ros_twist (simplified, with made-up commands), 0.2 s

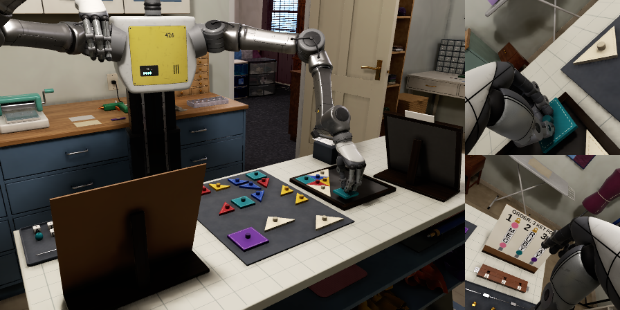R 531 -238 1318, 0 0 -100, 100 0 0, 104, tips 9 -10 133, 25 112 135, 7 113 135, -11 113 131. L 692 474 877, 0 0 -100, -100 0 0, 7, tips 17 -40 135, 25 -64 135, 7 -61 135, -11 -46 62. Base. Camera 1603 -327 1423, -86 37 -35, 39 92 0

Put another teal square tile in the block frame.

right_twist: {linear: {x: 0.000, y: 0.000, z: 0.000}, angular: {x: 0.00, y: 0.00, z: 0.00}}
right_gripper: {position: 0.104}
right_thumb: {thumb_x: 0.000, thumb_y: 0.000, thumb_z: 0.000}
right_index: {index_x: 0.000, index_y: 0.000, index_z: 0.000}
right_middle: {middle_x: 0.000, middle_y: 0.000, middle_z: 0.000}
right_ring: {ring_x: 0.000, ring_y: 0.000, ring_z: 0.000}
left_twist: {linear: {x: -0.002, y: -0.007, z: -0.001}, angular: {x: 0.00, y: 0.00, z: 0.00}}
left_gripper: {position: 0.000}
left_thumb: {thumb_x: -0.001, thumb_y: -0.006, thumb_z: -0.001}
left_index: {index_x: 0.000, index_y: 0.000, index_z: 0.000}
left_middle: {middle_x: 0.000, middle_y: 0.000, middle_z: 0.000}
left_ring: {ring_x: 0.000, ring_y: 0.000, ring_z: 0.000}
cmd_vel: {linear: {x: 0.000, y: 0.000}, angular: {z: 0.00}}
